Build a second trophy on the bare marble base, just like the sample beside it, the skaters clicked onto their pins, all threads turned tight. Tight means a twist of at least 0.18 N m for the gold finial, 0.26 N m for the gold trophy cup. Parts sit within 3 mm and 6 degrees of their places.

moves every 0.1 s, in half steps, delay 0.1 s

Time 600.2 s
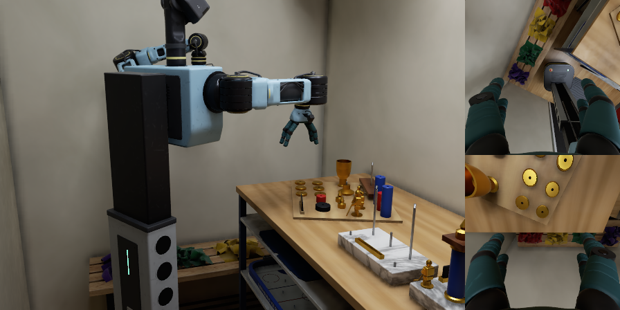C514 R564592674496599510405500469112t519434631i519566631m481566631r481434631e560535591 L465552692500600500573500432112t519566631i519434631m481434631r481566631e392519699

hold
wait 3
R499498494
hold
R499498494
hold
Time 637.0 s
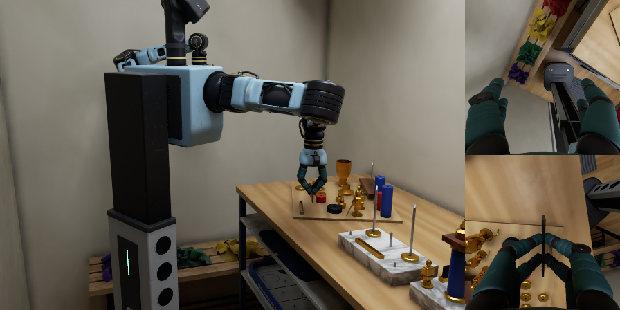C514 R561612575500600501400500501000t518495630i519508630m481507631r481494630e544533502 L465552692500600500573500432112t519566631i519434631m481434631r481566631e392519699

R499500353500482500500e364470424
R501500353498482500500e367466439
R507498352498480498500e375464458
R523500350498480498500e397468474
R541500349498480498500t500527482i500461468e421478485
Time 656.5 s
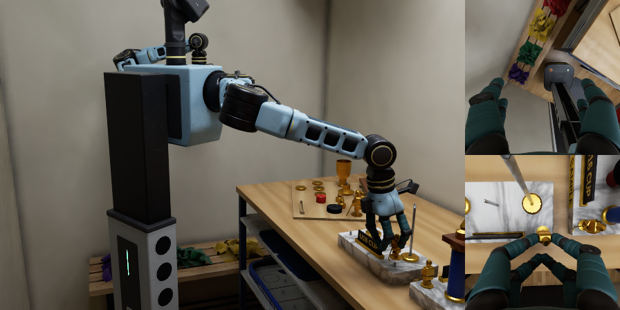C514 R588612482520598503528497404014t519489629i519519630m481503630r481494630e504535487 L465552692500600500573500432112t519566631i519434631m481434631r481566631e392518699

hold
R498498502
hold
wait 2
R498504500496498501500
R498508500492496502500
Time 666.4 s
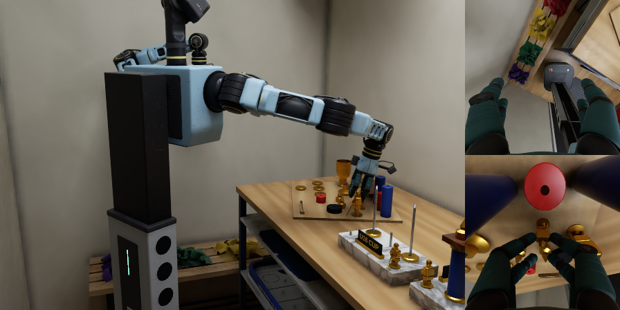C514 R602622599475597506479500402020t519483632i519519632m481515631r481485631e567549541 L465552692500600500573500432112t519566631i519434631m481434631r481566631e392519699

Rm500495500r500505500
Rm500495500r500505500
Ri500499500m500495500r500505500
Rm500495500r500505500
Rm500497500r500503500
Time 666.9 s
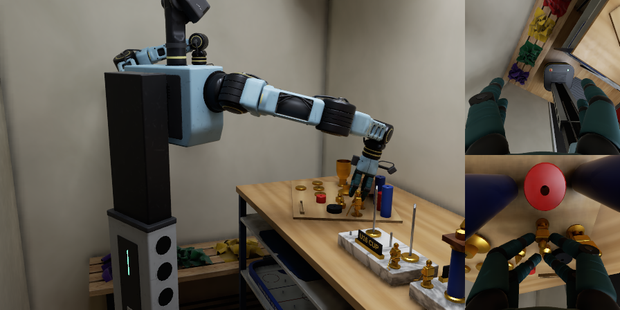C514 R602623599475597506479500402020t519482631i519519631m481508631r481492631e567549541 L465552692500600500573500432112t519566631i519434631m481434631r481566631e392519699

Rt500515494i500477490m500479488r500520488
Rt499528485i500458473m500462469r500537470
Rt499536475i500450455m500455450r500545451
Rt500535476i500451456m500456452r500543453
Rt500534477i500451455r500543453
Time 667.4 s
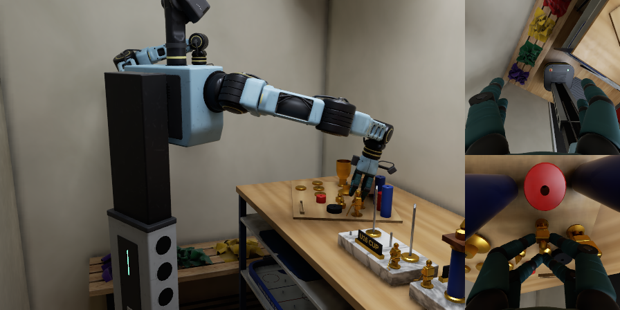C514 R602623599475597506479500402015t518485629i519516631m481505630r481496630e567549541 L465552692500600500573500432112t519566631i519434631m481434631r481566631e392519699

Rt501533479r500543454
hold
hold
R498486498
R498470498
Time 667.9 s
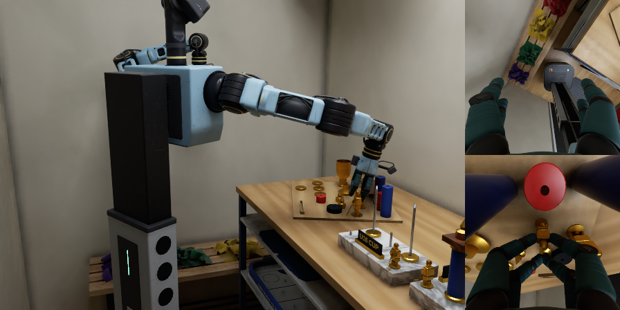C514 R602623599475597506479500402014t519486629i519516631m481504630r481496630e567549540 L465552692500600500573500432112t519566631i519434631m481434631r481566631e392519699

R494440493
R491416484500498500500
R483396465500492500500
R474390442498488500500
R458386415498482500500
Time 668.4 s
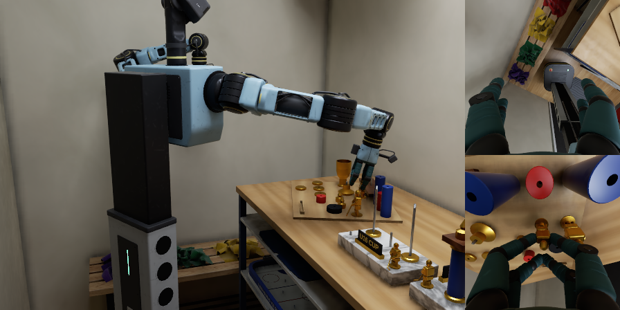C514 R601608596475597506481501402014t519486629i519516631m481504630r481496630e566543533 L465552692500600500573500432112t519566631i519434631m481434631r481566631e392519699

R443386391498478500500
R423390373498474498500
R409400363496472499500
R398428360496470501500e405452387
R396464358496470501500e389458394
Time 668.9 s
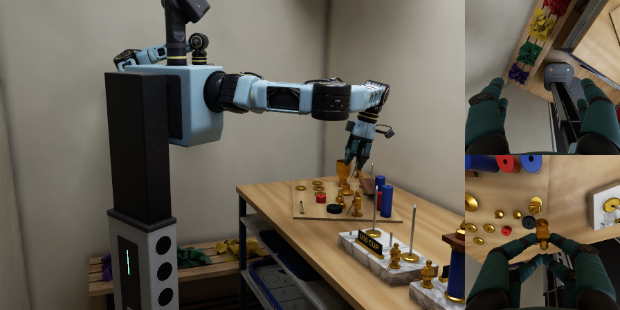C514 R588586573477597500497500400014t519486629i519516631m481504630r481496630e552531509 L465552692500600500573500432112t519566631i519434631m481434631r481566631e392519699

R406512360496470503500e383464407
R423550363496472501500e385466426
R450582367496472501500e403474446
R476598372498472500500i500450454
R500602388498476500500
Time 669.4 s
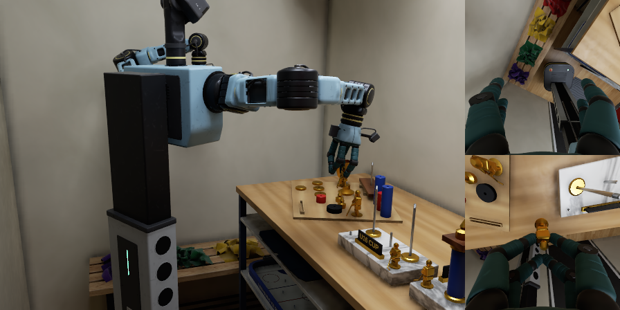C514 R572592544478597494518498402014t519486629i519516631m481504630r481496630e530525494 L465552692500600500573500432112t519566631i519434631m481434631r481566631e392519699

R513598405498480498500
R517578431498484498500
R513554454
R505528476500494498500
hold
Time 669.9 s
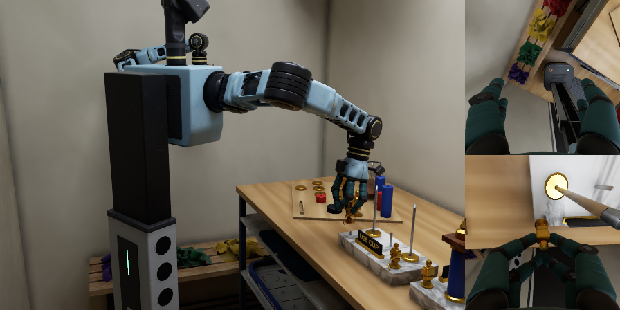C514 R574609528479597491529497404014t519486629i519516631m481504630r481496630e529524493 L466552692500600500573500432112t519566631i519434631m481434631r481566631e392519699

R499502496
Rt499532480i500451453
hold
hold
R498504502496500503500
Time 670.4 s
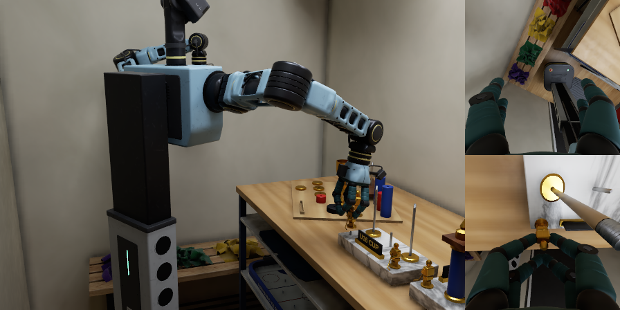C514 R575610527480597490530497405014t519486629i519516631m481504630r481496630e529524493 L465552692500600500573500432112t519566631i519434631m481434631r481566631e392519699

R497508505493500506500
R499514504489500508500
R498518502489500508500
R498518502
R498516500
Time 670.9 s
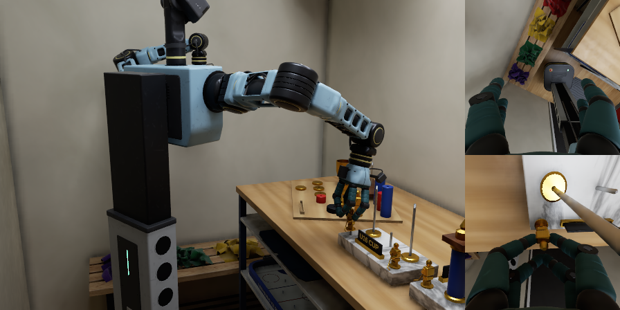C514 R575613528475596485530493405014t518486629i519516631m481504630r481496630e534525496 L465552692500600500573500432112t519566631i519434631m481434631r481566631e392519699

hold
hold
hold
hold
hold
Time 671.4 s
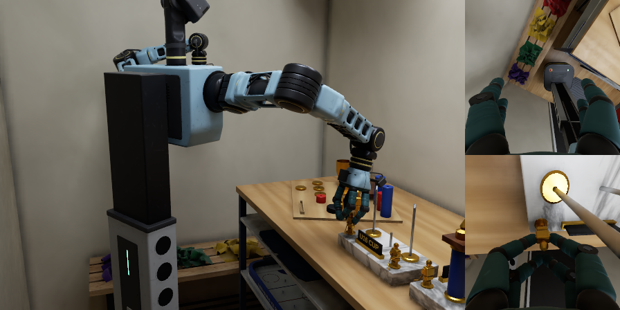C514 R575615528475596484531493405014t518486629i519516631m481504630r481496630e534526496 L465552692500600500573500432112t519566631i519434631m481434631r481566631e392519699

hold
R498504500
R498510498
R498518498
R498524498
R498526500
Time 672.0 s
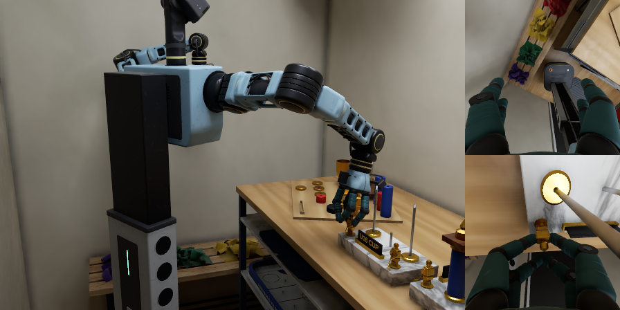C514 R575616528475596484530492405014t518486629i519516631m481504630r481496630e535526496 L465552692500600500573500432112t519566631i519434631m481434631r481566631e392519699

R498530498500500502500
Rt500533478i500451457
R500522498
R499512496
R499500496
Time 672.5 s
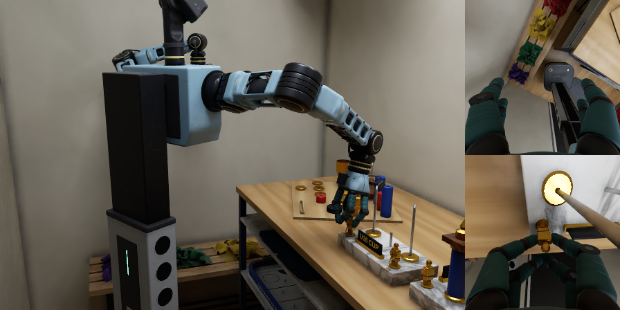C514 R574617528476596484530492405014t518488627i519518630m481504630r481496630e536526497 L464552692500600500573500432112t519566631i519434631m481434631r481566631e392519699

R499492496e493504495
R499488496
hold
R498490498
R498490498
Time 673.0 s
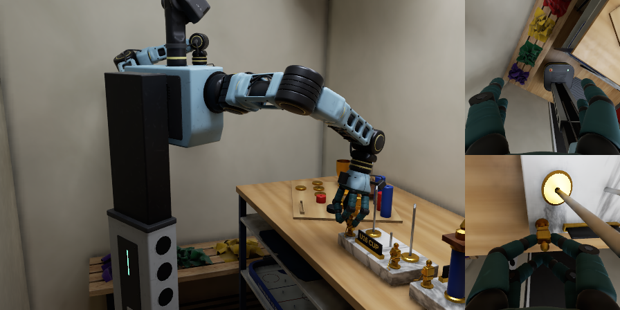C514 R575616528474595485531493405014t518487628i519517631m481504630r481496630e535527496 L466552692500600500573500432112t519566631i519434631m481434631r481566631e392519699

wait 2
R498494498
R498498498t500526485i500458470m500463467r500537468
Rt500509496i500483493m500485492r500515492
Rt500499500i500501500m500501500r500499500
R498498498t500497500i500503500m500503500r500497500
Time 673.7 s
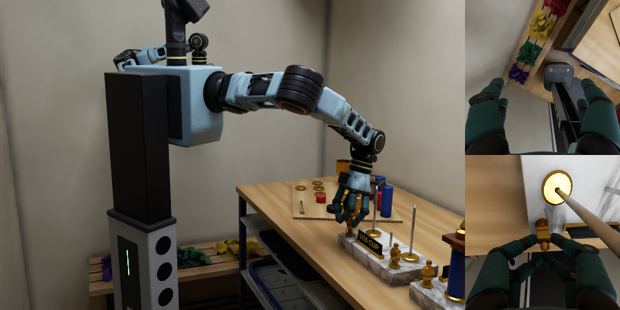C514 R575616528474595484531493405017t518485628i519518631m481506630r481495630e535527496 L465552692500600500573500432112t519566631i519434631m481434631r481566631e392519699

Rt500496500i500505500m500505500r500495500
Rt500489501i500508499m500516500r500484500
Rt500487502i500506500
Rt500492502i500502500m500513500r500487501
R498496500t500500501m500507500
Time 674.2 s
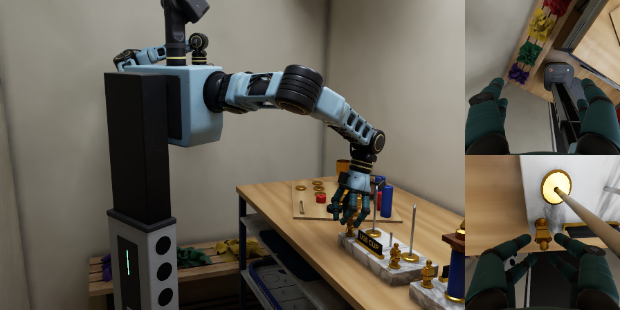C514 R575616528474595485531493405037t518472630i519526631m481521631r481480631e535527496 L465552692500600500573500432112t519566631i519434631m481434631r481566631e392519699

R498484500
R498468500i500499500r500498500
R498448509501498496500t501501501
R495436524504494489500t501503501i500497500m500498500r500501500
R494444550508486480500t500506499i500489497m500489497r500512497
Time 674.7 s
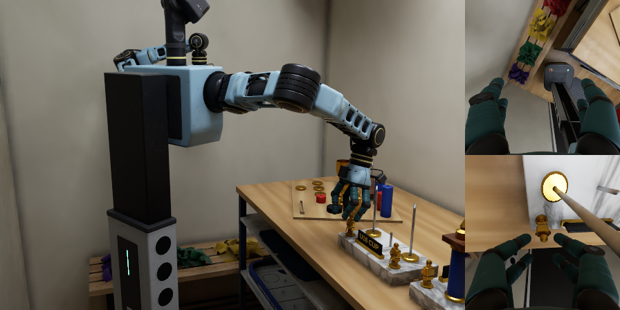C514 R575609529477596485531493405032t519476631i519524631m481524631r481476631e532525495 L465552692500600500573500432112t519566631i519434631m481434631r481566631e392519699

R495462577512478471500t500502500i500498500m500498500r500502500
R495482607518468466500t500509497i500487496m500487496r500514496e495508495
R496492629520460467500t500498500i500503501m500504501r500496501e517518505
R495498646518456478500t500498501
R497498654514454487500i500507502m500507502r500492502
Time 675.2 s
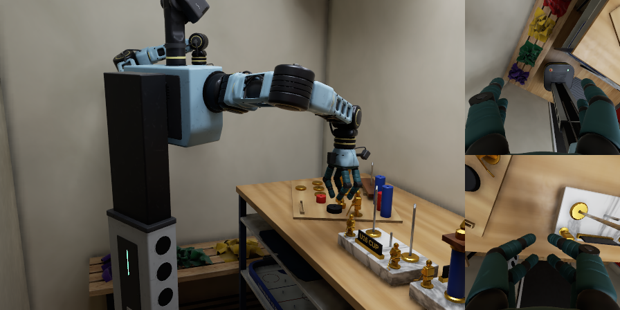C514 R575605551500600493550494414022t519480630i519518630m481518630r481483630e533526495 L465552692500600500573500432112t519566631i519434631m481434631r481566631e393519699

R497500658509452496500
R499500657508452500500
R497502658505452503500
R497506658505452503500
R497524656505452503500
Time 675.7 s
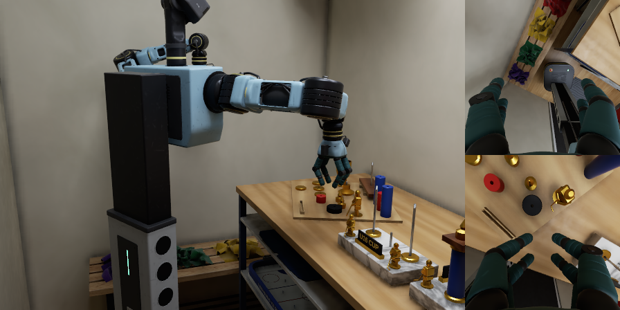C514 R575605584502600498576497436028t519478631i519522631m481522631r481478631e555535512 L465552692500600500573500432112t519566631i519434631m481434631r481566631e392519699

R498546651505454503500
R497570637502458502500e559548629
R497584617502466502500
R499576584502474500500
R499558553502482500500
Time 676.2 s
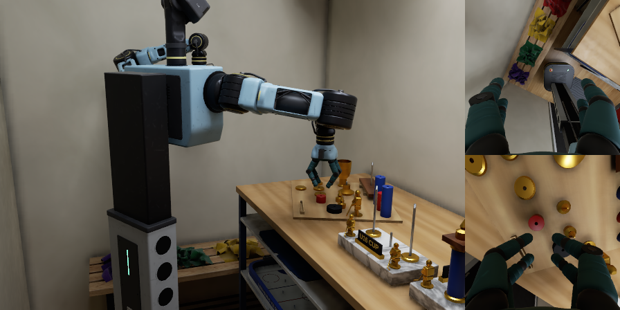C514 R575618611500600499591500459028t519478631i519522631m481522631r481478631e567545537 L465552692500600500573500432112t519566631i519434631m481434631r481566631e392519699

R497534527502490500500
hold
hold
R500500498
hold
hold
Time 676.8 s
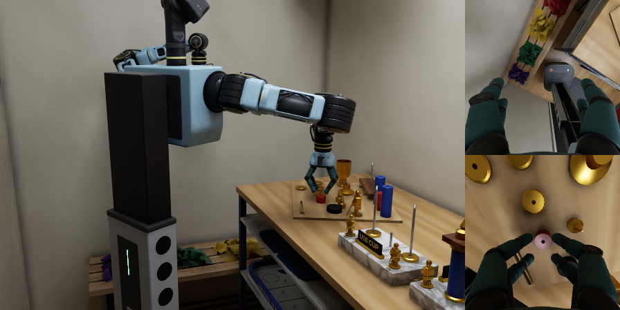C514 R575622615500600500593500463028t519478631i519522631m481522631r481478631e567547541 L465552692500600500573500432112t519566631i519434631m481434631r481566631e392519699

R500506498
R502514498502500500500
R502526498
R499534496
R498534498
R498528498
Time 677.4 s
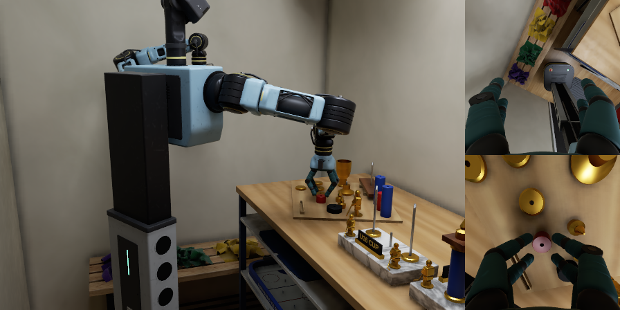C514 R576627614500600500593500463028t519478631i519522631m481522631r481478631e567549542 L465552692500600500573500432112t519566631i519434631m481434631r481566631e392519699

hold
hold
hold
Rt500506500i500495500m500495500r500506500
Ri500490500m500490500r500510500
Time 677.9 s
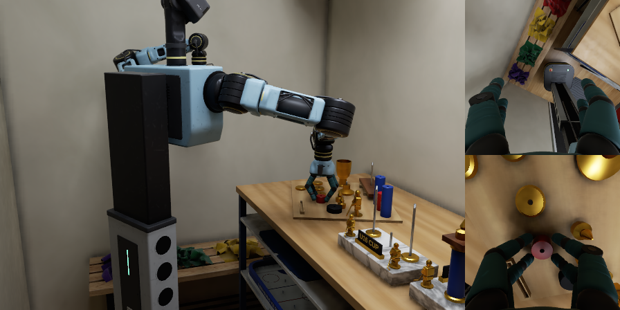C514 R575630614500600500593500463026t519479631i519522631m481521631r481479631e567549542 L465552692500600500573500432112t519566631i519434631m481434631r481566631e392519699

Rm500494500r500505500
Rt500506500i500496500m500496500r500505500
Rt500502499r500502499
Rt500507497i500492496m500491496r500510496
Rt500510495i500484493m500484493r500516493
